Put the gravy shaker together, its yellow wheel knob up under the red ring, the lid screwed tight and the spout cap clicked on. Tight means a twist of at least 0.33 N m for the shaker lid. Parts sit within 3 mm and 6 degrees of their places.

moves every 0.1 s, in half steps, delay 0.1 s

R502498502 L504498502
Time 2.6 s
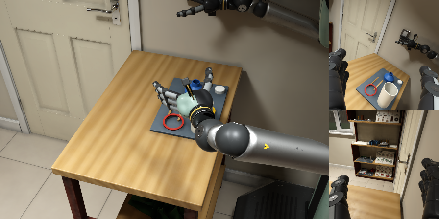C540 R515673618401506516515486598126t500425645i523574647m500574647r477574647e655690580 L509660471477507597593474524126t500576645i523426647m500426647r477426647e601666400

B499503500
R504500500 B498512500
L502498498 B496523500
B494534500
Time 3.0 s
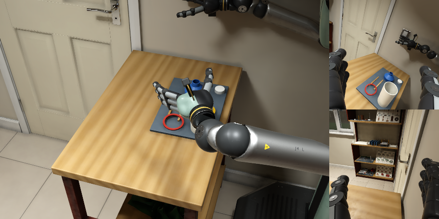C540 R514673615401506515515486598126t500425645i523574647m500574647r477574647e654690575 L509660468477507597593474524126t500576645i523426647m500426647r477426647e601666395

R499494488 B492544500
B490551499
B489556499
B489559500
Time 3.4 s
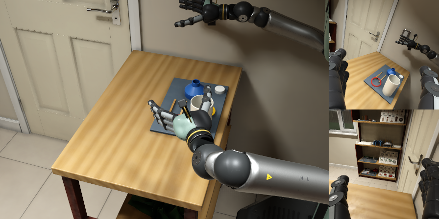C540 R511673591401506516515486598126t500425645i523574647m500574647r477574647e651690553 L506660445477507597593474524126t500576645i523426647m500426647r477426647e598666374

B489559500
B489558499
B490554499
B491548500
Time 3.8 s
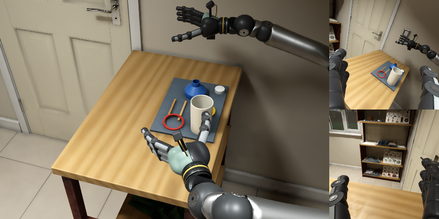C540 R508672566401506516515486598126t500425645i523574647m500574647r477574647e648690528 L502660419477506597594474524126t500576645i523426647m500426647r477426647e594666348

B493539500
B495529500
B497517500
B498507500
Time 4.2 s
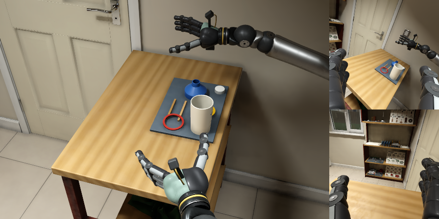C540 R506672552401506516515486598126t500425645i523574647m500574647r477574647e646690515 L501660405477506597594474524126t500576645i523426647m500426647r477426647e592666335

hold
hold
hold
hold
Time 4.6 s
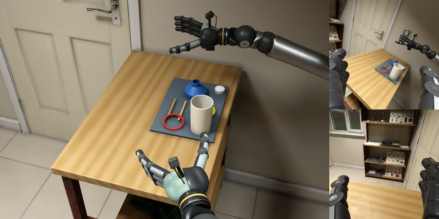C540 R507673554401506516515486598126t500425645i523574647m500574647r477574647e646690514 L501660407477507597594474524126t500576645i523426647m500426647r477426647e592666335

hold
hold
hold
hold
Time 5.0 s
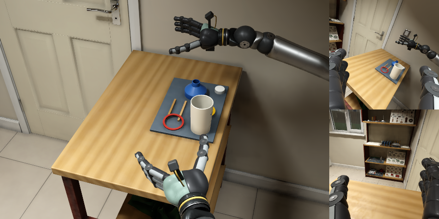C540 R507672553401506516515486598126t500425645i523574647m500574647r477574647e646690514 L501660406477506597594474524126t500576645i523426647m500426647r477426647e593666335

hold
Ri500506498r500506498
Ri500516492r500516492
Ri500516492r500516492
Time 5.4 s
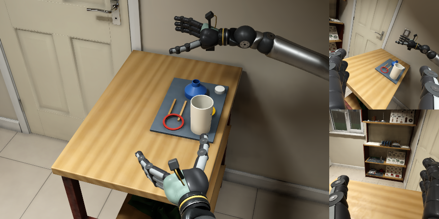C540 R507673553401506516515486598126t500425645i523580644m500574647r477580644e646690514 L501660406477507597594474524126t500576645i523426647m500426647r477426647e593666335

Ri500522486r500522486
hold
hold
Ri500504496r500504496
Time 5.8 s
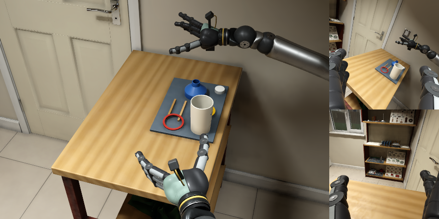C540 R507673553401506516515486598126t500424645i523600632m500574647r477600632e646690514 L501660406477507597594474524126t500576645i523426647m500426647r477426647e593666335

Ri500504496r500504496
R502498500500498498500t500502500i500503497m500498500r500503497 L502500502t500498500i500502500m500502500r500502500
R504498496505494490500t500506500m500495500 L501508510500502502500t500494500i500506500m500506500r500506500e499490490
R507498491510490479500t500509500m500492500 L500520522500504502500t500491500i500509500m500509500r500509500e495484484
R509498487517482469500t500510500m500490500 L501534534498506504500t500490500i500510500m500510500r500510500
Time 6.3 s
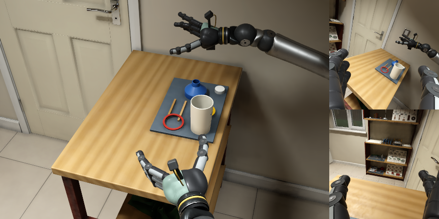C540 R507673551402514512509481598120t500430645i523599632m500568647r477599632e647689519 L501663408478506597594475522120t500570645i523432647m500432647r477432647e592664333

R509500485519476463500t500510500m500490500 L501542542498508506500i500503500m500503500r500503500
R509504485519472459500t500508500m500490500 L500548548498510506500t500495502i500502501m500502501r500502501
R509504485519470459500t500507499m500489499 L500552552498510506500t500503500i500501500m500501500r500501500
R511506487519468461500t500506499m500489499 L500554552497510508500t500501499i500504499m500504499r500504499
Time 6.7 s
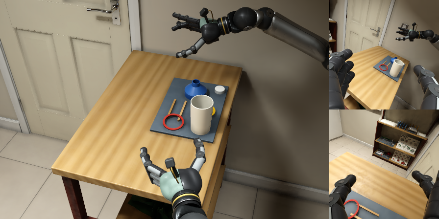C540 R508674547408540497483468593097t500440645i523599632m500555647r477599632e641684542 L500673418485507599596479516110t500565646i523437647m500437647r477437647e586665335

R513510489517466461500t500506500m500489500 L504554552497510508500t500498498i500503499m500503499r500503499
R515512489517464461500t500507500m500490500e429424610 L506552551499510508500t500496499i500502499m500502499r500502499
R515514491515462463500t500508500m500489500e433408609 L508552551499512508500t500498500i500502500m500502500r500502500
R515516493513460463500t500509500m500489500e438400597 L510552551498512506500t500489502i500507501m500507501r500507501
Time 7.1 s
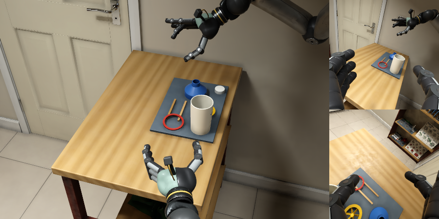C540 R511677544425564483451464580077t500447645i523599632m500542646r477599632e628668566 L501685430493507600599485508104t500563645i523441646m500441646r477441646e579668340

R515518493511460465500t500509500m500488500e438404575 L510552551498512506500t500499500i500500501m500500501r500500501
R515520493509458467500t500509500m500488500e437414555 L512552551497512508500t500500499i500499500m500499500r500499500
R517524493507456466500t500509500m500488500e436416545 L514552551499512508500
R517526493505456468500t500509500m500488500e439412537 L516550551499512508500
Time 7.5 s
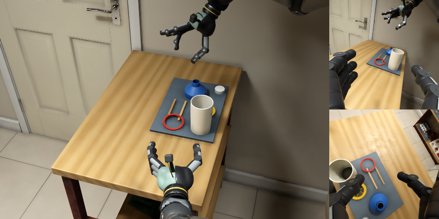C540 R514683542452582469422475557053t500457645i523599632m500528647r477599632e615649579 L503697441502508600600490498101t500560645i523442647m500442647r477442647e571670346

R516528495502456470500t500509500m500495500e439408529 L518550552499512508500i500499500m500499500r500499500
R518534498500454472500t500510500m500495500e436412517 L520550550499512508500
R522542500498456474500t500511500e435424505 L524550550499512508500
R528556500498466478500t500512500e452454496 L526548550499510508500
